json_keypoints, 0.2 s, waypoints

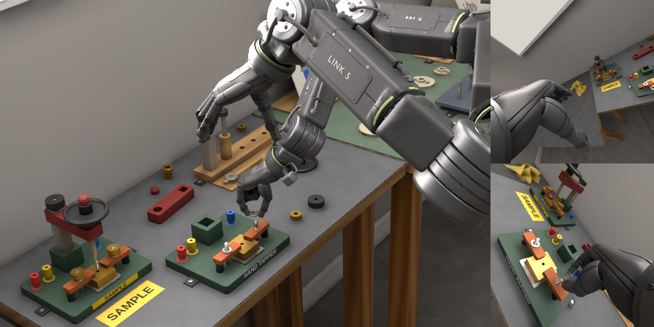R 538 -47 92, 3 -1 -100, 100 -1 3, 7, tips 13 27 104, 13 54 105, 5 38 53, -8 36 47, -18 35 43. L 441 311 472, 0 0 -100, -100 0 0, 81, tips 13 10 103, 18 -89 104, 3 -90 105, -11 -90 102, -24 -88 86. Base. Camera 135 1287 1010, 26 -83 -50, -96 -26 -7
{"right": {"points": [533.9, -46.1, 212.2, 524.6, -47.0, 91.8, 551.1, -47.3, 92.7], "thumb": [12.9, 27.0, 104.2], "index": [13.5, 54.5, 105.1], "middle": [5.5, 37.9, 52.8], "ring": [-8.2, 35.8, 47.2], "little": [-18.4, 34.6, 43.2]}, "left": {"points": [441.0, 311.2, 591.6, 390.3, 311.1, 471.7, 490.9, 311.3, 471.5], "thumb": [12.6, 10.4, 103.3], "index": [17.7, -89.0, 104.3], "middle": [3.3, -89.5, 105.2], "ring": [-10.5, -90.1, 102.1], "little": [-23.7, -87.9, 85.7]}, "base": [0.0, 0.0, 0.000]}

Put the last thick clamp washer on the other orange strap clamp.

{"right": {"points": [533.4, -44.2, 204.5, 527.4, -44.8, 84.3, 547.3, -45.0, 84.9], "thumb": [13.8, 37.8, 101.2], "index": [14.0, 44.7, 102.6], "middle": [5.5, 37.9, 52.7], "ring": [-8.3, 35.9, 46.9], "little": [-18.1, 34.6, 43.2]}, "left": {"points": [441.1, 311.1, 591.6, 390.5, 311.0, 471.8, 491.1, 311.2, 471.5]}, "base": [0.2, 0.0, 0.000]}
